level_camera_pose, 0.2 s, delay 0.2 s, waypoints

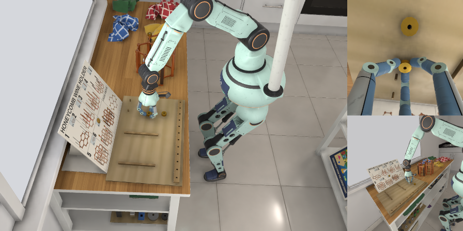R -56 1163 1039, 0 100 0, -37 0 -93, 23, tips 0 -19 146, 17 10 146, -17 10 147. Base. Camera 1189, 4 75 66, 100 -6 0
R486791510500600500463500407023t500500500i500500500m500500500 B500500500

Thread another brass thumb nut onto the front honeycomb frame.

R486788510501600500462500407006t500506497i493496496m507496496
